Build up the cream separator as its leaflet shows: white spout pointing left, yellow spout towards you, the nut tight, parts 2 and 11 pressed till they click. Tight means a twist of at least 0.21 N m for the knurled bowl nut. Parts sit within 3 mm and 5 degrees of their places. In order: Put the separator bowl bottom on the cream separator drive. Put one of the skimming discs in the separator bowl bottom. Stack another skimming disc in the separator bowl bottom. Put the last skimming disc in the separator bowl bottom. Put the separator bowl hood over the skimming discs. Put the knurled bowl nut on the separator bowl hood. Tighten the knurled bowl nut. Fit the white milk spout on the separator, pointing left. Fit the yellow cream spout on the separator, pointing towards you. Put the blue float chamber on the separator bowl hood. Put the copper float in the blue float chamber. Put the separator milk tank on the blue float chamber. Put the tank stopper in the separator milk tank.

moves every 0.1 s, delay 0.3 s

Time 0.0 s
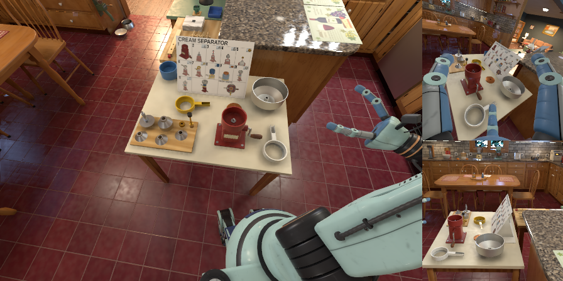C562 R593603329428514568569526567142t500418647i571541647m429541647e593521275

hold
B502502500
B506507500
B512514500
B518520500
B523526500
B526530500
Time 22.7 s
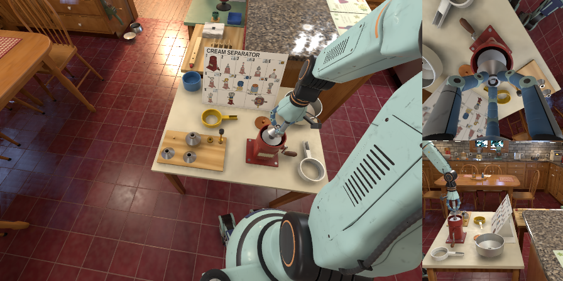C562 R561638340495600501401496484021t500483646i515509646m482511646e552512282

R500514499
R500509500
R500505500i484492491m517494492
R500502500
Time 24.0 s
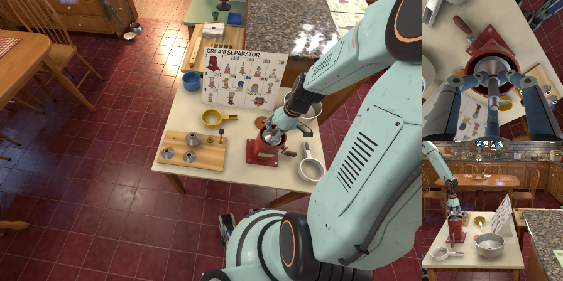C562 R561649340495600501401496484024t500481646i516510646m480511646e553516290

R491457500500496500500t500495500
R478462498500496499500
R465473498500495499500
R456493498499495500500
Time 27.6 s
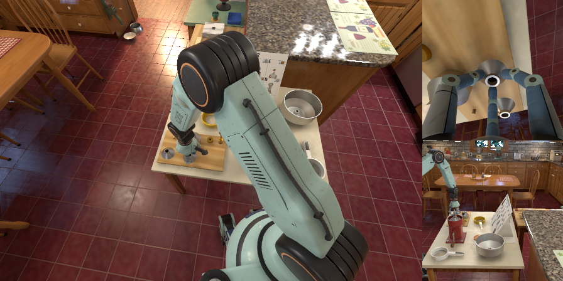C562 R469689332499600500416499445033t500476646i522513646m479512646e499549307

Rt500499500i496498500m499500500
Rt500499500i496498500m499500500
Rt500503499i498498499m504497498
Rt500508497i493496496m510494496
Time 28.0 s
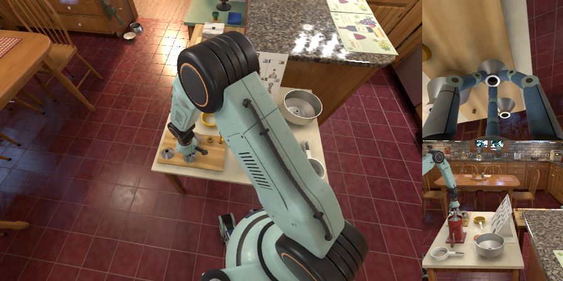C562 R469689332499600500416499445025t500480646i518511646m483511647e499549307

Rt500508497i493496496
Rt500508497i491495495m511493495
Rt500509496m512493494
R500499500
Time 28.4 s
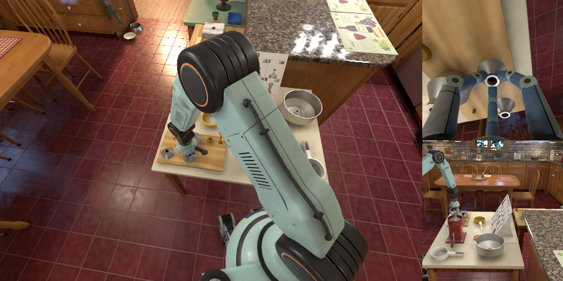C562 R469689332499600500416499445023t500480646i516509646m483510647e499549307

R501491500
R502480500t500508497
R505470500
R511462501i490495495m512492494
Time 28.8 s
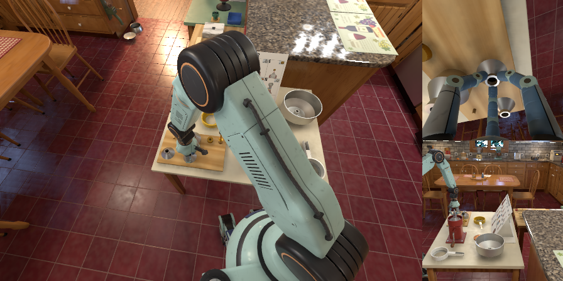C562 R469688332499600500416499445022t500481646i516509646m483510647e499548307

R519458502t500510496i488495494m513491493
R528458502t500511495i486494493m514490492
R535461503m515490492
R539465503t500511495
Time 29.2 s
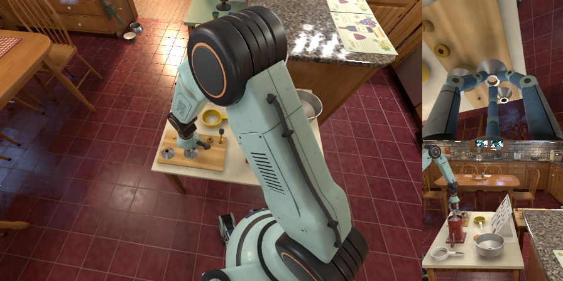C562 R473674332499600500416499445021t500481646i516509646m484510646e505539303

R544467504
R545471504
R546473504
R547473504
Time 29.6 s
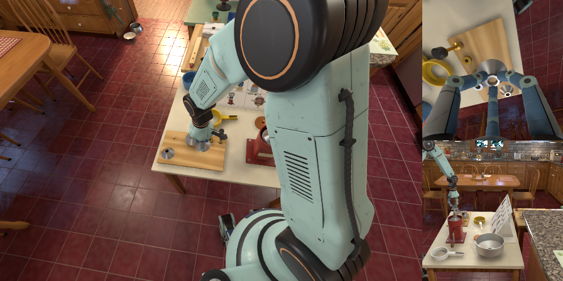C562 R489657334499600500416499445021t500482646i515509646m484511646e519525295

R546473503
R546473504
R547473504
R546474504
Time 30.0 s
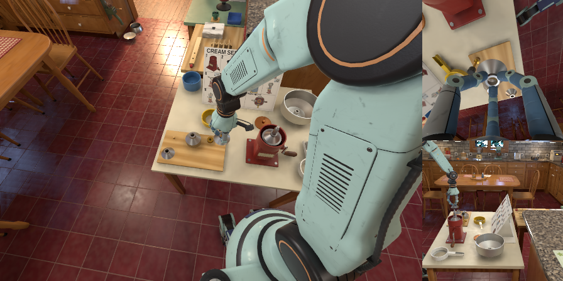C562 R509644336498600500416498445021t500482646i515509646m484510646e532516287

R547473504
R548473505
R549477505
R550482505
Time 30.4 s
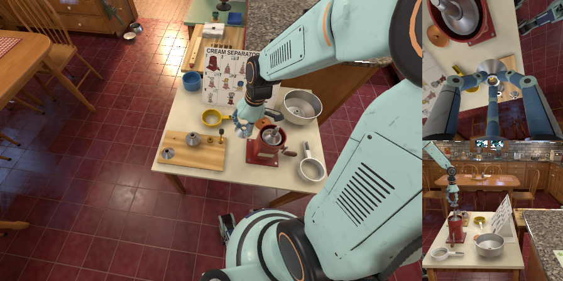C562 R530632337498600500416498445021t500482646i515509646m484510646e542510278

R546498504
R540513504
R526523503i486495493m515489491
R512525502
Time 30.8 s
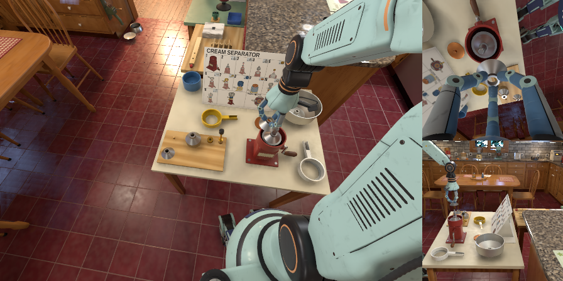C562 R551624339498600500417498445021t500482646i515509646m484510646e547508271

R503516501
R500506500
hold
hold
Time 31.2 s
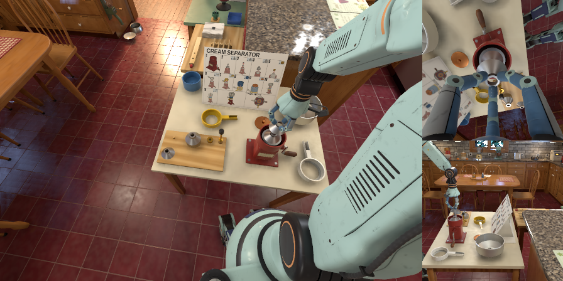C562 R560633340498600499417498445021t500482646i515509646m484510646e550510278

R501503500500500502500
R501507500499500504500
R501510500
R500513500
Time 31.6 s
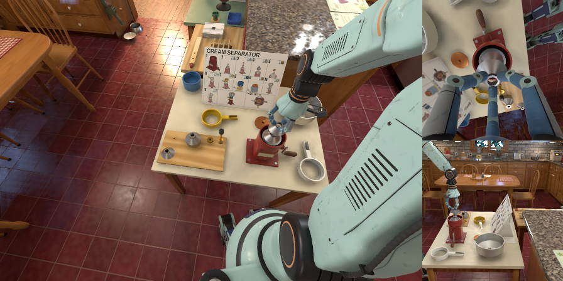C562 R560634340499600500417499445021t500482646i515509646m484510646e550511279

R499518500
R500522500
R500519500
R500514500
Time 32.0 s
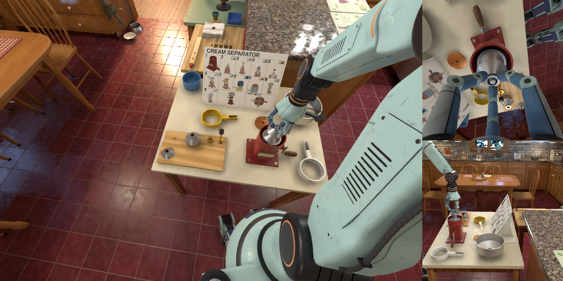C562 R561639340495600499417496445021t500482646i515509646m484510646e552512283

R500508500
R500505500
hold
R500502499
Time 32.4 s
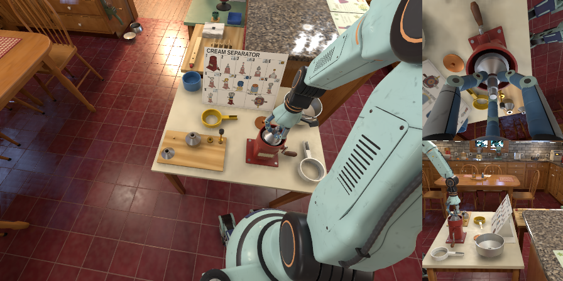C562 R561647340495600499417495445021t500482646i515509646m484510646e553515289

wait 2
R500501500t500506498i493498497m508495496
R500500500t500501500i499500500m501500500
R500497500t500498500i502501500m498501500
R500491500t500496500i504502500m496502500
R500481500t500489500i510505500m491505500
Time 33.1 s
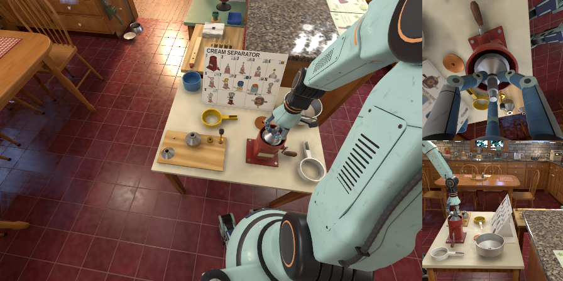C562 R561647340495600499417496445022t500481646i515510646m483510647e553516290

R499472500t500487500i511506501m489505500
R496463500t500491500m492504500
R491457500
R478461500i502501500
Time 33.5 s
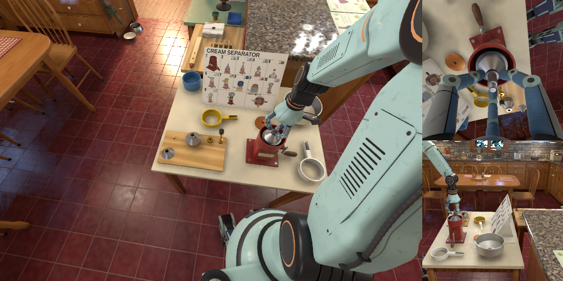C562 R560641340495600499417496445036t500473647i522513646m477514647e552514286

R465470500500500499500
R455489500i501500500
R450506499
R450517500
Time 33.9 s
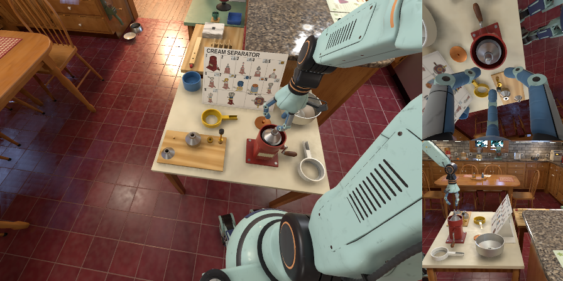C562 R553624340496600499417496445049t500467646i528516647m471517647e549509274

R450523499
R451525499
R452525499500500500500
R451526499
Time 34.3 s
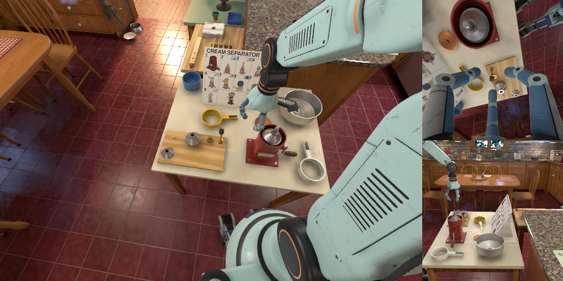C562 R532627340497600499417498445050t500467646i528516647m471517647e545508273

R450526499
R451526500
R452526499
R452525499501500501500
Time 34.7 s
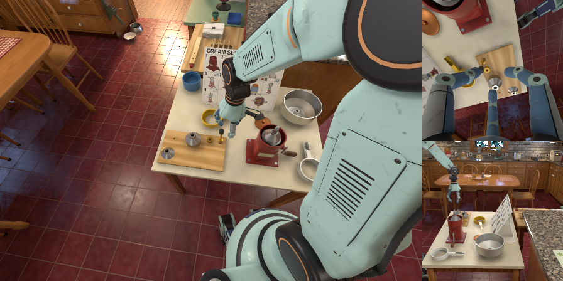C562 R510638339499600499416498445050t500467646i528516647m471517647e537513282

R452525500
R452526499
R452526499500500500500
R452525500
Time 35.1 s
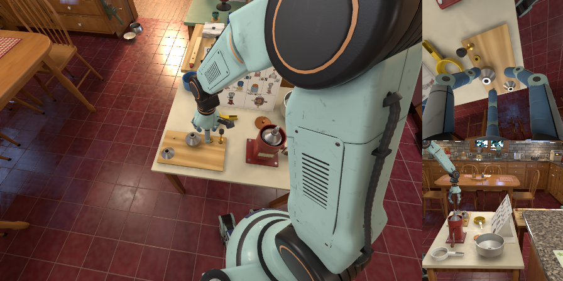C562 R489648338499600500417499445050t500467646i528516647m471517647e525520291

R452525499
R452527499
R454528499
R458529500501500500500
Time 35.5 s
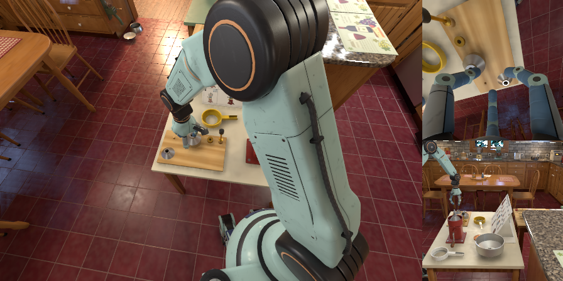C562 R467659338500600499416499445050t500467646i528516647m471517647e511530297

R463530500
R473529500
R483526500
R493516500
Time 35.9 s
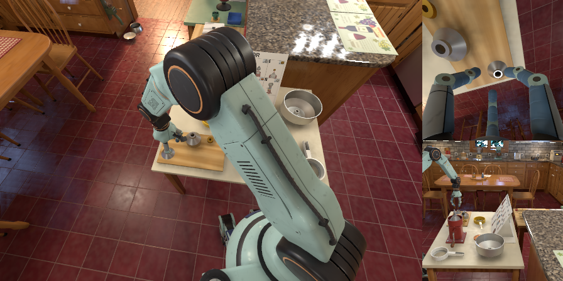C562 R448671337500600500416500445050t500467646i528516647m471517647e496544300

hold
R500500500
hold
R500502500t500505500i496498500m505497500
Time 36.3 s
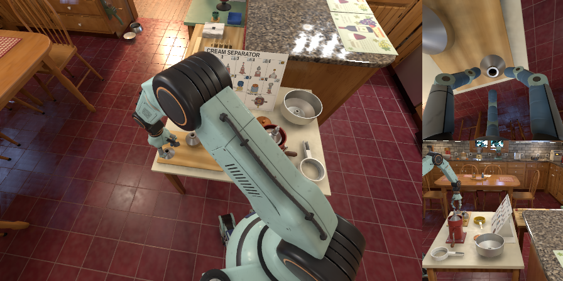C562 R441680337500600500416500445050t500467646i528516647m471517647e489554302

R500508500
R500515500t500505500i496498500
R500517500t500505500i496497500m505497500
R500515500t500505500i496497500m505497500
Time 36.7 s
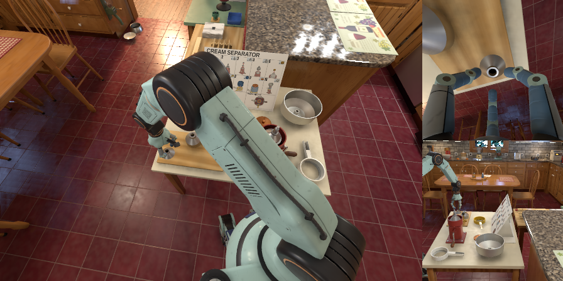C562 R441681337500600500416500445045t500470646i527515647m473516647e489554302

R500511500t500505500i496497500m505497500
R500506500t500505500i495498500m505497500
R500502500t500505500i495498500m505497500
Rt500505500i495498500m505497500
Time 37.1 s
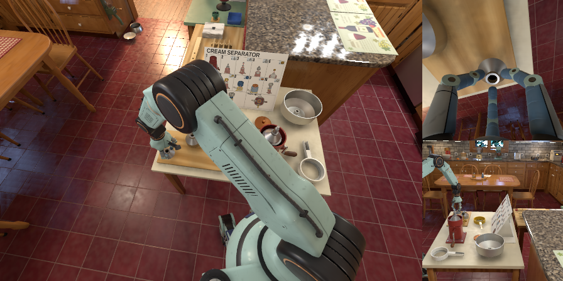C562 R441688337500600500416500445033t500476646i522512647m479512647e487559304

Rt500499500i495497500m501499500
R500501500499500500500t500501499i498499499m503498498
Rt500506497i493496496m508495495
Rt500512496i488493494m514492493
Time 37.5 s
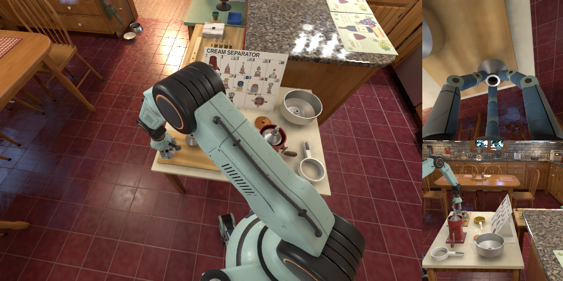C562 R441688337500600500416500445024t500480647i517510647m483510648e487560304

Rt500512495i487493493m514492493
Rt500512495i485492492m516491492
Ri485491492
hold
R501499500
